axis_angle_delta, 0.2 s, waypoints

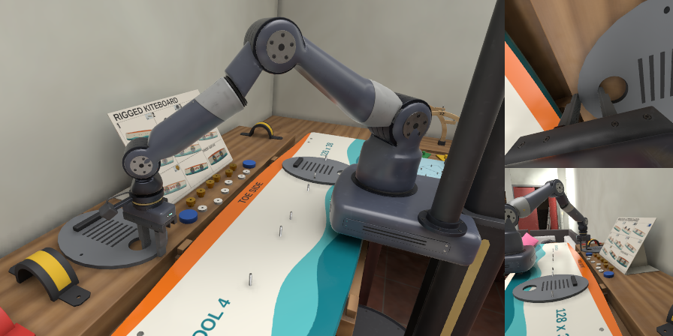R 519 377 14, 1 0 -100, 100 -3 1, 34. Base. Camera 95 802 477, 36 -84 -42, -91 -41 3

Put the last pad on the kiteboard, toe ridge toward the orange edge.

position: 0.0 0.0 0.0; rotation: -0.40 0.41 0.82 0.5; gripper: 0.1
base: 0.1 -0.1 -0.1
